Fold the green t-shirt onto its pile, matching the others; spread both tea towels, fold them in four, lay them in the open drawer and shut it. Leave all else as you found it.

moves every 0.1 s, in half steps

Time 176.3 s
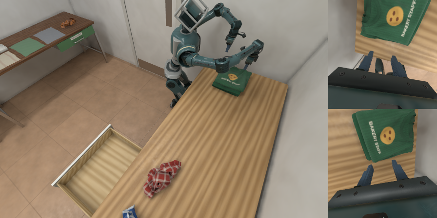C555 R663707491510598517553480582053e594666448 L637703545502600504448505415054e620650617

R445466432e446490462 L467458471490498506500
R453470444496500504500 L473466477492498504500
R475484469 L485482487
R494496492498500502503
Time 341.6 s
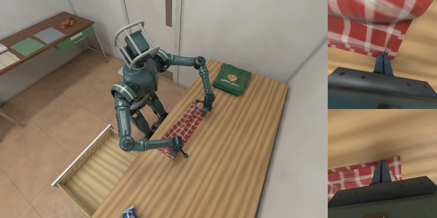C555 R514775336500600500442500419006e440709331 L579776424500600500559500581005e566694493

R489498488
R498492496500500500525 L502494504500500500526
R500478500 L500476500
R500460500500500500511 L500458500500500500512
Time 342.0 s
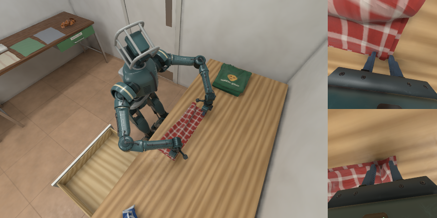C555 R513774335499600500442500419040e439708331 L580775425500600500559500581040e566693494

R500450500 L498450500
R500452500e498492498 L498454500e500472506
R500470500e496484496 L500470500
hold
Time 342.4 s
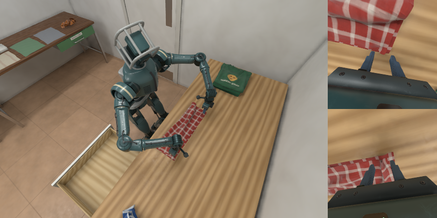C555 R513765335500600500442500419044e439705330 L580766425500600500558500581044e567688496

hold
hold
hold
hold
R495492526498500498503 L487492483
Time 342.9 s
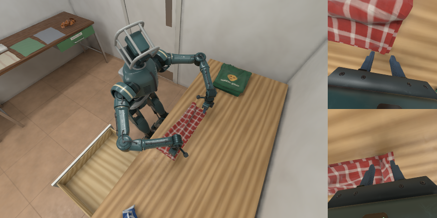C555 R513764335500600500442500419044e439704330 L580766425500600500558500581044e567688496

R490484554498500496500 L474484465502500502503
R487478567496500494500 L466478455504502504500
R487478567496502496500 L466478455504502506505
R487478565498502496500 L468480457502500506500
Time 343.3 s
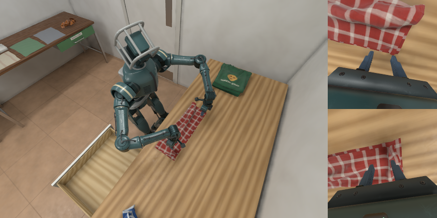C555 R510760349503600497441499419047e437703329 L573761416497600503559500581049e566687488

R487480567498500496504 L468480459502500504500e490488458
R487480567498500496500 L468480457502500504500
R487480567498500496500e512494501 L468478457504500504503
R489478565498502494500 L468480457504500504500
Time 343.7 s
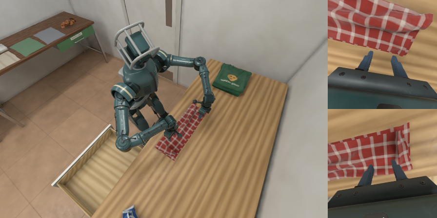C555 R508756361506600495441500419051e438703329 L567758408494600505559500581052e563686479

R487480567498502494503 L468480457502502504500
R487480569498500496500 L468482457502502506500
R489478567496500496500 L470480457502500506503
R489478567496500496500 L468480457504500504500
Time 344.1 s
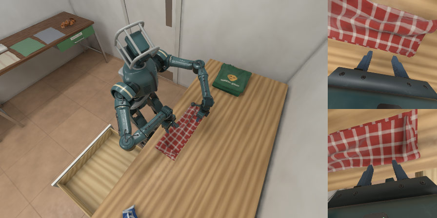C555 R505751377510599492441500420054e443703330 L560753398490599507559500580055e560685469

R489482561498500496500 L470480461504500504500
R492488540 L479486475
hold
R500500502500500500500
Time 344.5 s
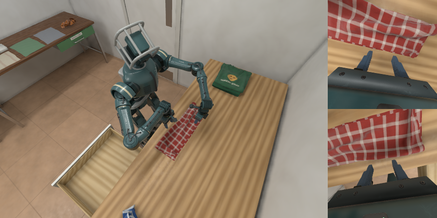C555 R503749384511599492441500420054e448703332 L557751394489599509559500580055e557685463

hold
hold
R513512513 L491512482
R527522527 L481522467
R536528534 L474528459
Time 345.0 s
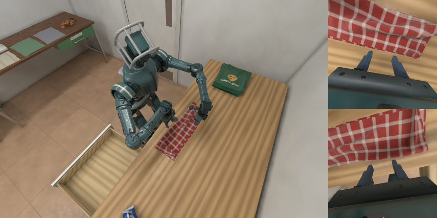C555 R506752386511599492441500419054e452705333 L555753391489599508559500580055e555687460

R538526534 L476526461e472512459
R536526536 L474528461
R536526536 L474528461
R534528537502500500500 L474528461
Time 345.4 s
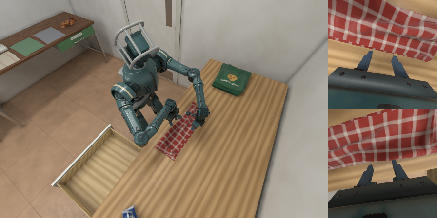C555 R513757394511599491441499420054e462709339 L550759382489599509559500580055e549690451

R533530533e535510522 L476528463
R523540519 L485540477
R510550506 L494554492
R502558500 L498560502
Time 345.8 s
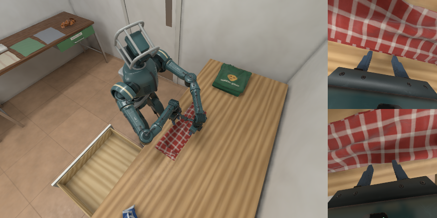C555 R518764398511599492441500420054e467712343 L546765377489599509559500580055e543696446

R502556498 L498556502
R502536498 L500534500
hold
L500500500
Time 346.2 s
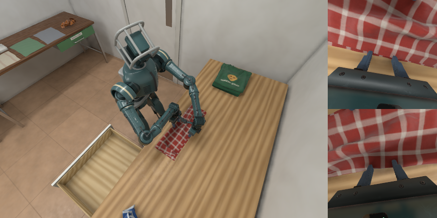C555 R518773398511599492441500420054e466716344 L546774378489599509559500580055e542701445

hold
L500500500
R498504500 L500506502
R498510500 L498510502
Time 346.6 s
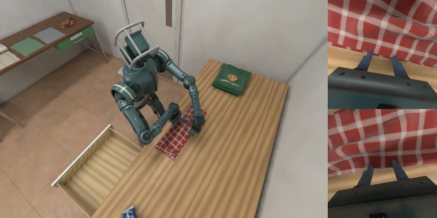C555 R518773398511599492441500420054e465716344 L546775378489599508560500580055e542701445

R498512502 L498514504
R498512502 L498512502
R498510500 L498512502
R500508500 L498510502
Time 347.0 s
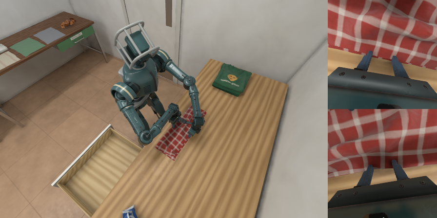C555 R518776398511599492441500420054e465717344 L546777378489599508559500580055e542702445

R502508500 L498508500
R502508500 L500508500
R500508498
R500508498
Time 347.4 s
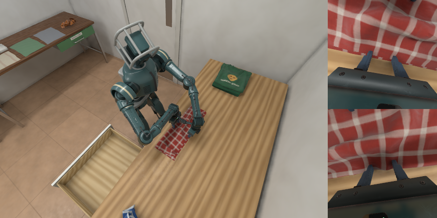C555 R518777398511599492441500420054e465718344 L545778378489599508559500580055e542703445

hold
hold
hold
R500508500502500500494 L498508500500500500492
hold
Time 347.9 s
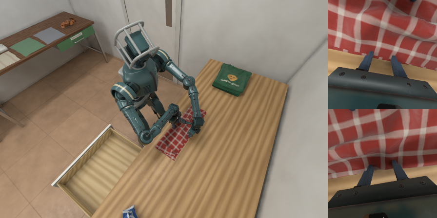C555 R518777398511599492441500420053e465718344 L545778378490599508560499580051e542703445

R500506498
R502506500 L500508502
R502506500502500498492 L500508502500500502492
hold
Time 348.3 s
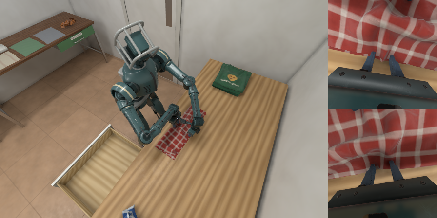C555 R518777398511599492441500420040e465718344 L545778378489599508560500580040e542703445

L500506500
hold
R500506500500500500493 L500508500500500500493
hold
hold
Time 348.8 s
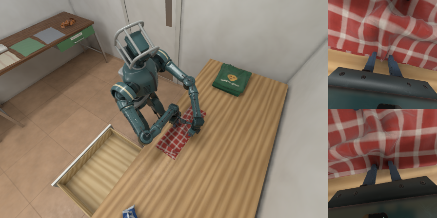C555 R518777398511599491441499419033e465718344 L545778378490599508560499580033e542703445

hold
R500508502502500500493 L500508500500500502493
hold
hold
hold
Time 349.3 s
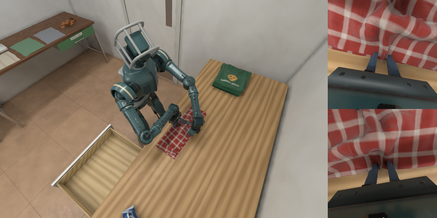C555 R518777398511599491441499419027e465718344 L545778378489599508559500580027e542703445

R500506502502500500492 L498508500500500500493
hold
hold
hold
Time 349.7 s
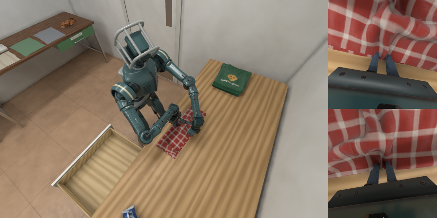C555 R518777398511599491441499419019e465718344 L545778378490599508559499580021e542703445

R500508500502500500493 L500508500500500502491
hold
hold
R500506500
R500506500500500500495 L498508500500500500495
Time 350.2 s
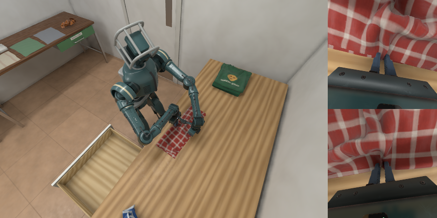C555 R518777398511599492441500419013e465718344 L545778378489599508559500580013e542703445

hold
R500508500
hold
hold
hold
R500506500
hold
hold
R500508500
hold
hold
hold
hold
R500506500 L498510500
hold
L498508500
R500508500
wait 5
R500506500
hold
hold
R500508500
hold
hold
hold
hold
R500506500
hold
R500508500502500500495
hold
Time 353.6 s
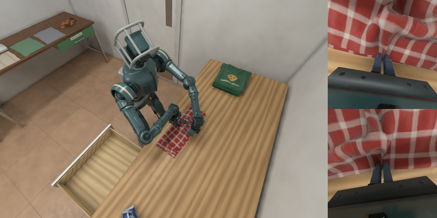C555 R518777398511599492441500419007e465718344 L545778378490599508559500581008e542703446

hold
R500506502
hold
R500508502
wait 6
R500506502
hold
hold
R500508502
hold
hold
hold
hold
hold
R500506500
hold
hold
R500508502
hold
hold
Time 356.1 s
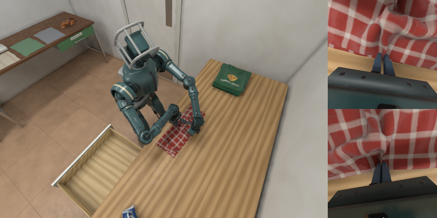C555 R518777398511599492441500419003e465718344 L545778378490599508559500581008e542703446

hold
R500506500
R500504500 L500506500
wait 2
R498502500 L498502500
R498488500 L498488500
R500472500 L500472500
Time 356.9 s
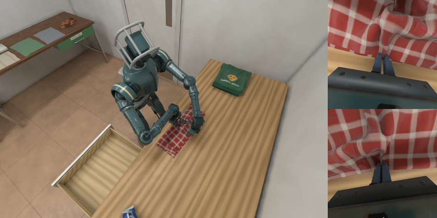C555 R518775398511599492441500419003e465718344 L545776378489599508559500580008e542702446

R500460502 L500460500
R500458500 L500458500
R500458500 L500460500
R500460500 L500460500
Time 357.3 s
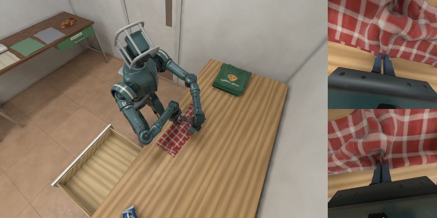C555 R518767398511599492441500419003e466714343 L545768378489599508559500581008e545698447

R500460500 L498460500
R500462500 L498462500
R500476500 L500474502
hold
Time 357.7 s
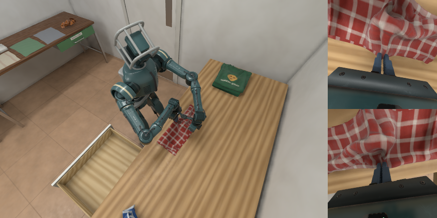C555 R518760398511599492441500419003e467711342 L545761379489599508559500581008e546694448

R500500500
hold
hold
R500474502 L500474502e504480504
R502446506 L500446504e510464508
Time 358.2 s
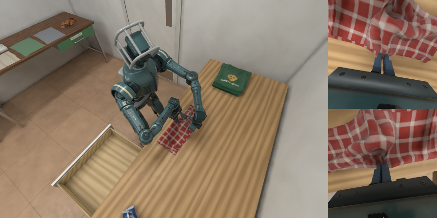C555 R518757398511599493441501419003e467710342 L545758379489599508559500581008e546693448

R502430508498500498500 L502430506e508458510
R500432508e520458503 L502434506500500502500
R500432508e518438499 L502434506
R502430508e514428497 L500432506
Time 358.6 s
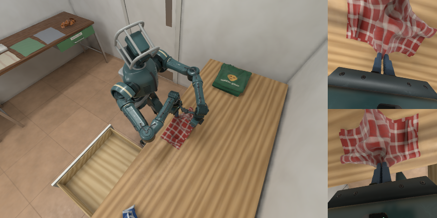C555 R518742400512599491441500419003e471701343 L546744380489599508559500581008e548684450

R502432508500498502500e512424499 L500432508
R502434508e510434502 L502432506
R502434508e508440508 L502434508
R502436510e506432510 L504434510
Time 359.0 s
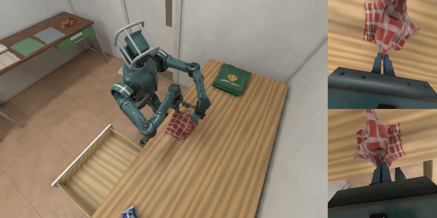C555 R519728402511599492441500419003e473687343 L546730381489599508559500581008e548677452

R505438512e507438512 L505438512
R505436512e509448516 L507436512
R505438512e503444514 L505438512
R505438512e501442516 L505438512
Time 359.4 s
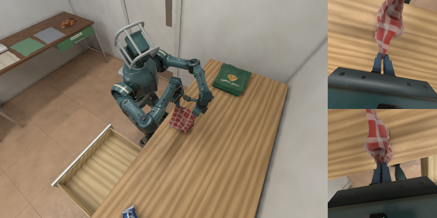C555 R520715404511599492441500419003e474675346 L548717384489599508559500581008e548671454

R504440510e501450516 L505438512
R502442510e501454518 L504442510
R500464506e499468512 L502464506
L500486502
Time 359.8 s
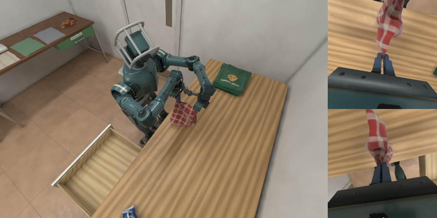C555 R520705406511599492441500419003e474665349 L548707386489599508559500581008e547665455

R500500500
hold
hold
hold
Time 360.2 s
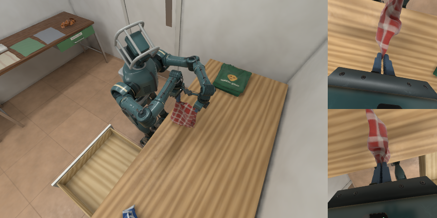C555 R520705406511599492441500419003e474665349 L548707385489599508559500581008e547665455

hold
hold
hold
hold
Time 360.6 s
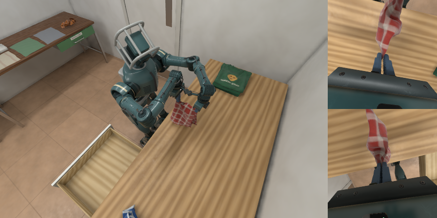C555 R520706406511599492441500419003e474665349 L548707385489599508559500581008e547665455

hold
hold
hold
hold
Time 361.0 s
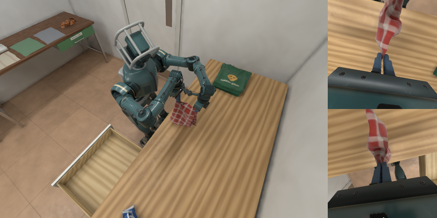C555 R520706406511599492441500419003e474665349 L548707385489599508559500581008e547665455

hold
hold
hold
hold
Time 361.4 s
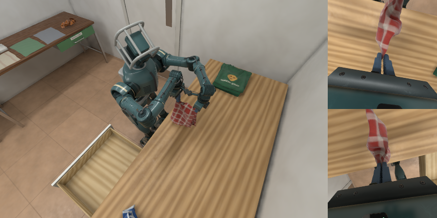C555 R520706406511599492441500419003e474665349 L548707385489599508559500581008e547665455

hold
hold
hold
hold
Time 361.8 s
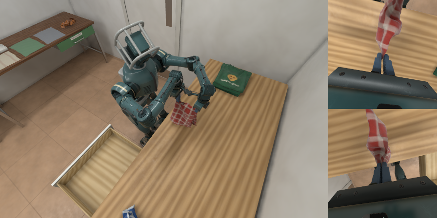C555 R520706406511599492441500419003e474665349 L548707385489599508559500581008e547665455

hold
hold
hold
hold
